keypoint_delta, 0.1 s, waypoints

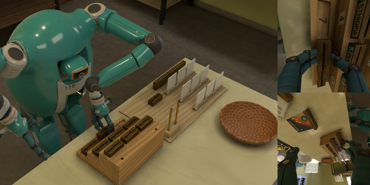R -288 931 848, 44 88 19, -41 1 91, 126, tips 0 -75 146, 12 74 147, -12 74 147. L -92 1204 1173, 21 96 -18, 74 -27 -61, 27, tips 0 22 145, 12 -22 146, -12 -22 146. Base. Camera 2025, 3 64 77, 100 -5 0

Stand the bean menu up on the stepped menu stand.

R501500501498501498501501500t500500500i500500500m500500500 L500505500489505509511497491t500484494i500512496m500512496 B499500500
